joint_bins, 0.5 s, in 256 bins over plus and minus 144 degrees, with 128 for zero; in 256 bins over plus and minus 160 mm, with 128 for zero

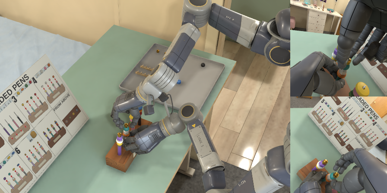R joints 19 96 -100 90 59 -71 82, 556 -29 156, 0 0 -100, 100 -4 0, 19, tips 15 29 124, 24 64 125, 6 64 125, -10 40 66, -21 39 59. L joints -4 34 -63 83 -32 -89 146, 559 -32 85, 74 -35 -58, -43 -90 0, 3, tips 16 -39 124, 21 -55 124, 4 -59 124, -12 -52 121, -27 -55 109. Torso joints 628. Base. Camera 393 808 1111, 9 -71 -70, -99 -12 0

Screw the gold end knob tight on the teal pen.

128 128 128 128 128 128 128 8 128 134 128 127 121 128 128 120 128 128 128 128 128 128 128 128 128 128 128 128 128 128 0 128 128 128 128 128 128 128 128 128 128 128 128 128 128 128 128 128 128 128
